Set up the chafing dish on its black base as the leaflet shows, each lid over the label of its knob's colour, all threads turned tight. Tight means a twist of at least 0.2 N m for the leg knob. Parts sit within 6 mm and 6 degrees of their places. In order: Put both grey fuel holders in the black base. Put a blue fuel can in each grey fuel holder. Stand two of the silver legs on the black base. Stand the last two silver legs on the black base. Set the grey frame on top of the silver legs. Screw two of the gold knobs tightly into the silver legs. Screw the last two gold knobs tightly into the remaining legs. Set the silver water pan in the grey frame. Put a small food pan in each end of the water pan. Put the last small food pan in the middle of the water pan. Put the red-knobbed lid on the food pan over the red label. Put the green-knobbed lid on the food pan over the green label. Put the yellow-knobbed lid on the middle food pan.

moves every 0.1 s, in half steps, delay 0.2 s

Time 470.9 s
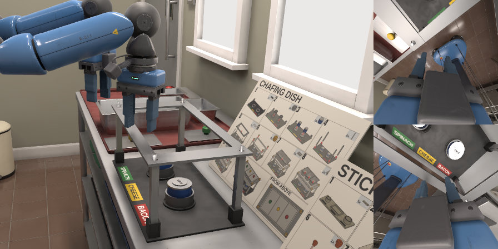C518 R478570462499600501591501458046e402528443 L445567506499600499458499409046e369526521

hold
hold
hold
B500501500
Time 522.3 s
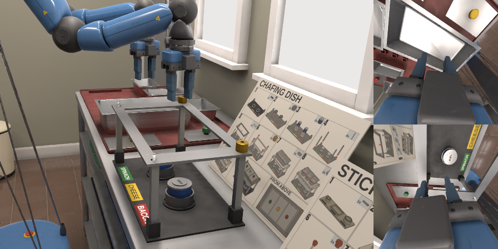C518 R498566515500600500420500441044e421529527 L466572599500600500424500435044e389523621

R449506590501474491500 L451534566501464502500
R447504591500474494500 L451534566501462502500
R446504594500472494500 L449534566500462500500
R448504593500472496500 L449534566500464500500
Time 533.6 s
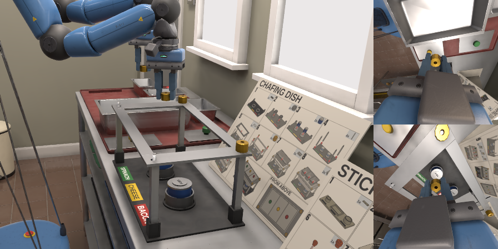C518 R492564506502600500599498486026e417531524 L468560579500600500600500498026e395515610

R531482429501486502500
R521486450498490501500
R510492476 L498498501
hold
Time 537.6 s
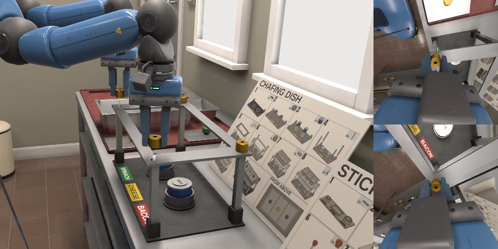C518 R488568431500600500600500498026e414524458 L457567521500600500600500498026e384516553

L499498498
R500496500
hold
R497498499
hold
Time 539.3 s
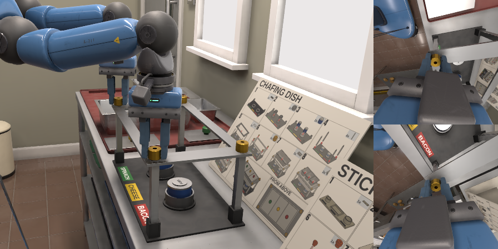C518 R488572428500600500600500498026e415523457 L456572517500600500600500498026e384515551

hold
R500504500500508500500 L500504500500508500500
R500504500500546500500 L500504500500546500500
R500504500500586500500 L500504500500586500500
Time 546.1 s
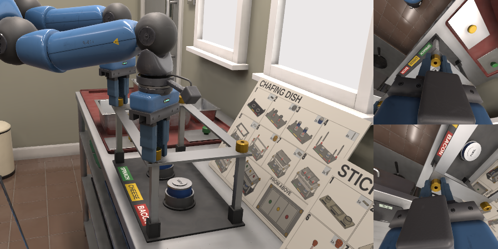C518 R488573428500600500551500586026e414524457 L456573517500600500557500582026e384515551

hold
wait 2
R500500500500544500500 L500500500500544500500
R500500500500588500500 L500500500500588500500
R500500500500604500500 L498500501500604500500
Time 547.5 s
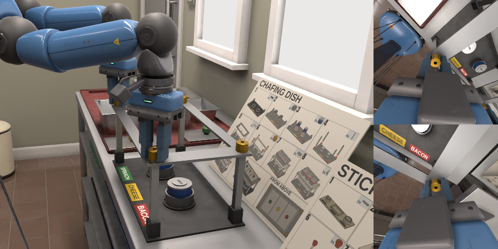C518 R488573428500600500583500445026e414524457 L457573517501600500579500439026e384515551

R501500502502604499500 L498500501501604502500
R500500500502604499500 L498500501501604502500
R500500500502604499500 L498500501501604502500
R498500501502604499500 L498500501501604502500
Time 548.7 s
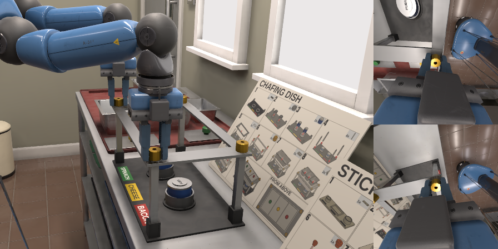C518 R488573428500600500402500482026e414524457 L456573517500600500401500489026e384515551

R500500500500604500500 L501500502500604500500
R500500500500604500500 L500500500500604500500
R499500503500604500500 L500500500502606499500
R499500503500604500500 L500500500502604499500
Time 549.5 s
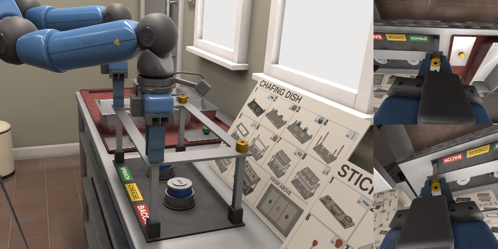C518 R488573428500600500484500599026e414524457 L457573517500600500491500600026e384515551

R500500500500522500500 L500500500500520500500
hold
R498498501500492500500 L500498500500494500500
R498498501500456500500 L498498501500456500500
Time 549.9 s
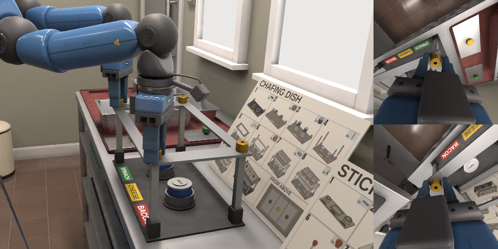C518 R488573428500600500521500598036e414524457 L457573517500600500527500596036e384515551

R500500500500416500500 L498498501500416500500
R500500500500398500500 L498500501500400500500
R500498500500396500500 L500500500500396500500
R500498500500396500500 L500500500500396500500
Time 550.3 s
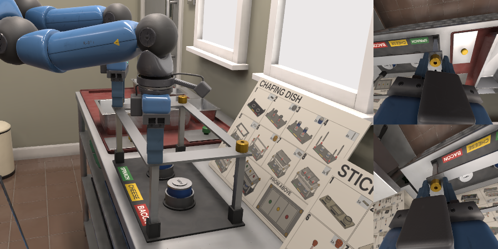C518 R488573428500600500469500595036e414524457 L456573517500600500476500597036e384515551

R500498500500396500500 L500498500502396499500
R498500501500396500500 L500498500502396499500
R498500501500396500500 L500500500499396498500
R500500500500396500500 L500500500499396498500
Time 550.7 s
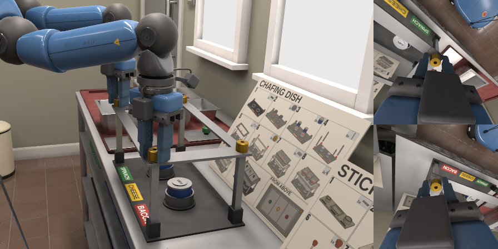C518 R488573428500600500415500553036e414524457 L457573517500600501419500559036e384515551

R500498500500396500500 L498500501500396500500
R500498500500396500500 L498498501500394500500
R500500500500396500500 L500498500500396500500
R500500500500396500500 L500500500500396500500
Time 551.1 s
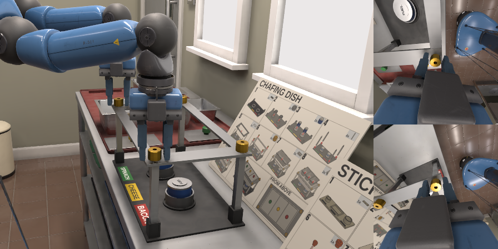C518 R488573428500600500405500467036e414524457 L456573517500600501404501474036e384515551

R498498501500396500500 L500500500499396498500
R498498501500396500500 L500500500499396498500
R498500501500396500500 L498498501498396501500
R500500500500396500500 L498498501498394501500
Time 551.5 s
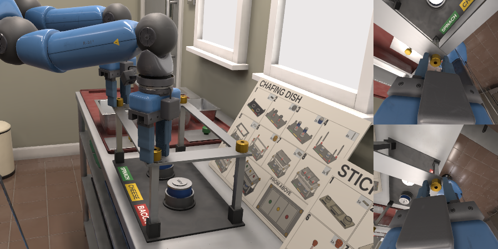C518 R488573428500600500457500410036e414524457 L457573517501600501451501413036e384515551

R500498500500396500500 L500500500500396500500
R500498500500394500500 L500500500500396500500
R500500500499396498500 L500498500500396500500
R500500500499396498500 L500498500500396500500
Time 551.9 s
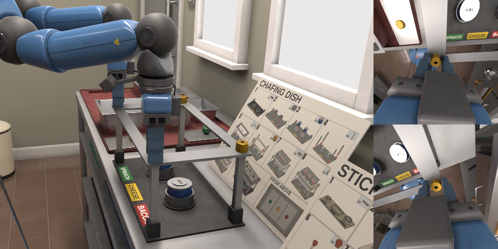C518 R488573428500600501525501403036e414524457 L457573517500600500518500402036e384515551

R498498501498396501500 L500500500499396498500
R500498500498396501500 L498500501499396498500
R500498500500396500500 L498500501500396500500
R498500501500396500500 L500498500500396500500
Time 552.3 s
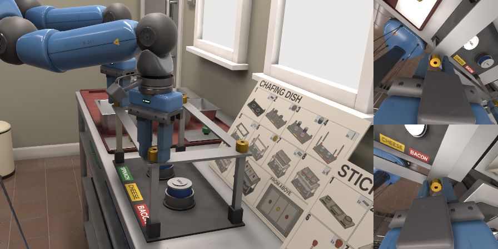C518 R488573428500600500591500459036e414524457 L457573517500600500588500453036e384515551

R500500500500396500500 L499498498500396500500
R500500500500396500500 L499500498500396500500
R500498500500396500478 L500500500500396500478
R498498501500396500500 L500498500499394498500
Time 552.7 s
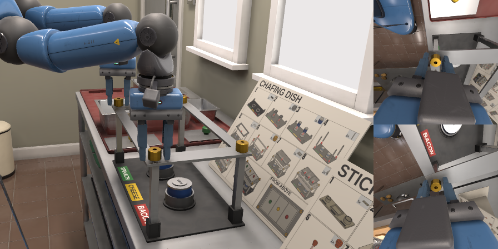C518 R488573428500600500596500526036e414524457 L456573517500600500598500520036e384515551

R498498501499402498500 L498498501499402498500
R498500501499440498500 L498500501500440500500
R500500500500480500500
hold
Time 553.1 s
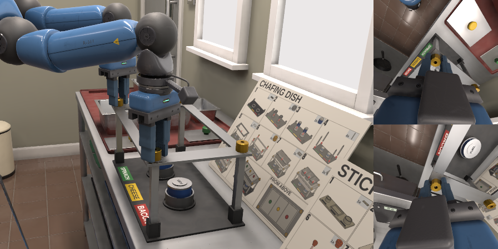C518 R488573428500600500554500584026e414524457 L456573517500600500560500580026e384515551

hold
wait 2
R500500500500544500500 L500500500500544500500
R500500500500588500500 L500500500500588500500
R500500500500602500500 L500500500500602500500
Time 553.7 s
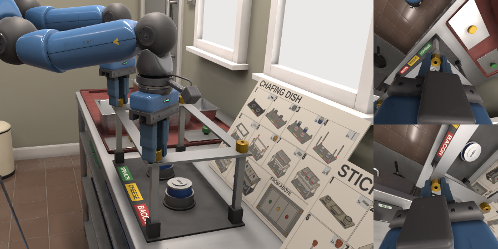C518 R488573428500600500551500586025e414524457 L456573517500600500557500582026e384515551

R500500500500602500500 L500500500500604500500
R500500500500604500500 L500500500500604500500
R500500500500606500500 L500500500502604499500
R500500500502606499500 L500500500502604499500
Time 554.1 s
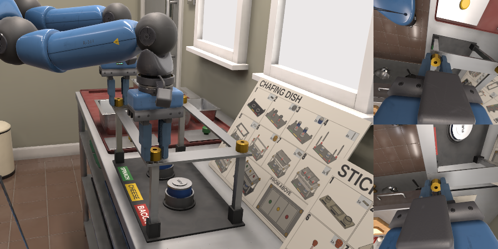C518 R488573428500600500595500531025e414524457 L456573517500600500597500524026e384515551

R498500501502604499500 L500500500500604500500
R498500501502604499500 L501500502500604500500
R498500501502604499500 L500500500502606499500
R500500500502604499500 L500500500502606499500
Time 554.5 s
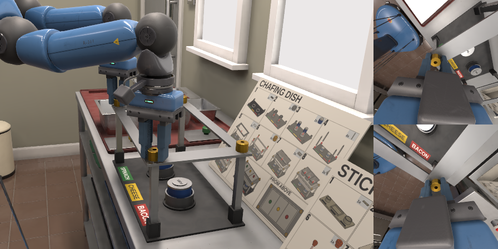C518 R488573428500600500584499445025e414524457 L457573517500600500580500440026e384515551

R500500500502604499500 L500500500502604499500
R499500503502604499500 L500500500500604500500
R499500503502606499500 L500500500500604500500
R501500502502604499500 L498500501500604500500
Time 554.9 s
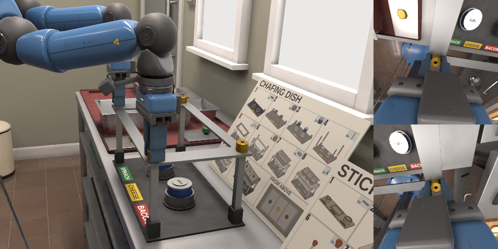C518 R488573428500600500529500404025e414524457 L457573517500600500523500403026e384515551

R501500502502604499500 L498500501500604500500
R501500502502604499500 L500500500500604500500
R501500502502604499500 L500500500500604500500
R501500502502606499500 L500500500500606500500
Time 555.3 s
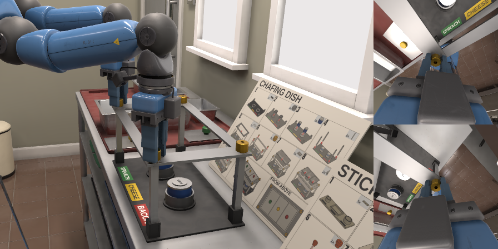C518 R488573428500600500452500412025e414524457 L456573517500600500446500416026e384515551

R499500503502604499500 L500500500500604500500
R499500503502604499500 L500500500500604500500
R501500502502604499500 L500500500500604500500
R501500502502604499500 L498500501500604500500
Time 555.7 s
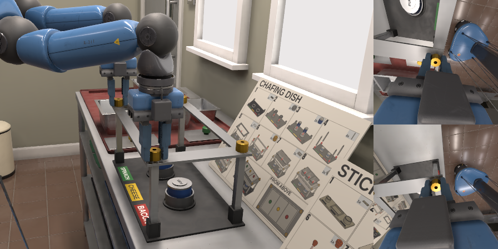C518 R488573428500600500402500483025e414524457 L457573517500600500401500489026e384515551

R501500502502604499500 L498500501500604500500
R500500500500604500500 L500500500500606500500
R500500500500604500500 L500500500500604500500
R500500500500606500500 L501500502500604500500
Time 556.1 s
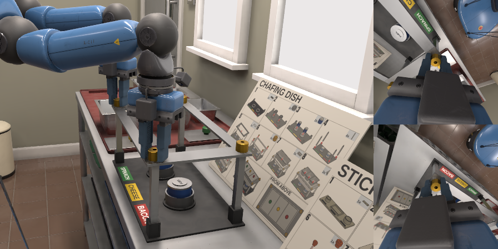C518 R488573428500600500418500558025e414524457 L456573517500600500422500563026e384515551

R500500500500604500500 L501500502500604500500
R500500500500604500500 L500500500500604500500
R500500500500598500511 L500500500500598500510
R500500500500560500500 L500500500500562500500
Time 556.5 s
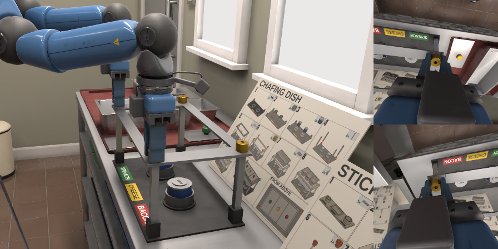C518 R488573428500600500484500599025e414524457 L456573517500600500490500600026e384515551

R500500500500520500500
R500500500500504500500
R500500500500494500500 L500500500500492500500
R500498500500456500500 L498500501500456500500
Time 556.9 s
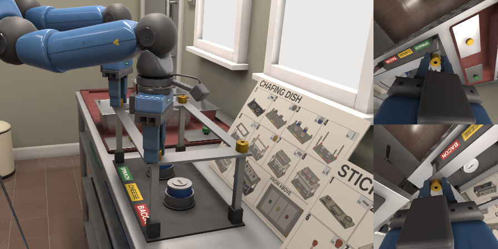C518 R488573428500600500521500598036e414524457 L457573517500600500527500596036e384515551

R500498500500418500500 L498498501500418500500
R498498501500402500500 L500498500500402500500
R498500501500398500500 L500498500500398500500
R500500500500396500500 L500500500500398500500
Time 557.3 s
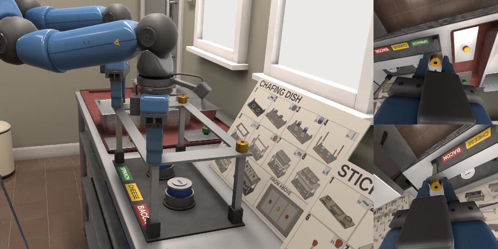C518 R488573428500600500480500598036e414524457 L456573517500600500486500599036e384515551

R500500500500396500500 L500500500500398500500
R500498500500398500500 L500498500500396500500
R498498501500398500500 L498498501500398500500
R500498500500398500500 L498500501500398500500
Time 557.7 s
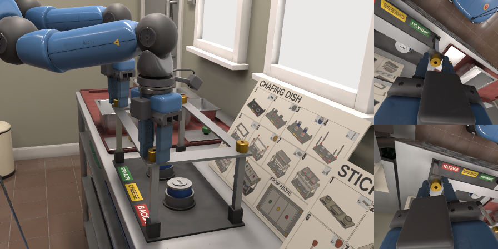C518 R488573428500600500422500563036e414524457 L457573517500600500427500568036e384515551

R500500500500398500500 L500500500500398500500
R500500500500398500500 L500498500500398500500
R498500501500398500500 L500498500500398500500
R498498501500396500500 L500500500500398500500
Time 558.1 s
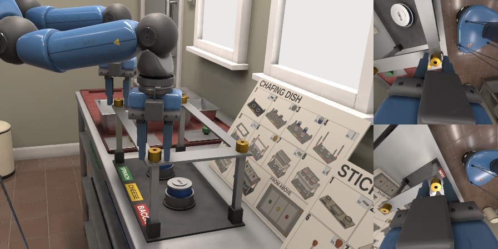C518 R488573428500600500400500490036e414524457 L457573517500600500400500496036e384515551

R500498500500398500500 L500500500500398500500
R500498500500398500500 L498500501500396500500
R500500500500398500500 L498498501500396500500
R500500500500398500500 L500498500500398500500
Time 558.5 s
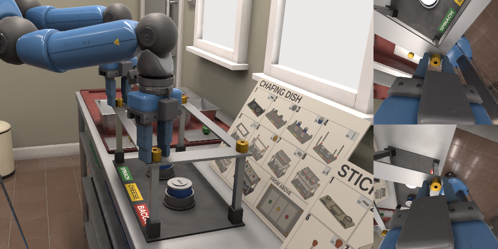C518 R488573428500600500444500417036e414524457 L457573517500600500439500421036e384515551

R500498500500398500500 L500500500500398500500
R498498501499398498500 L500500500500398500500
R498498501499398498500 L500500500499398498500
R498500501500396500500 L500498500499398498500
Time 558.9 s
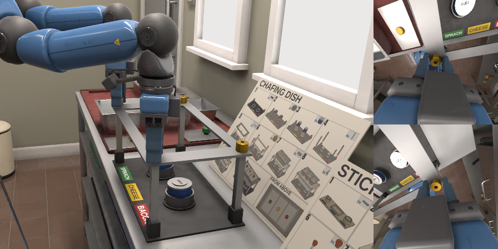C518 R488573428500600500509500400036e414523457 L457573517500600500503500400036e384515551

R500498500500398500478 L498498501500398500478
R500500500498398501500 L498498501500398500500
R500500500498404501500 L500500500500404500500
R500500500500440500500 L500500500500440500500
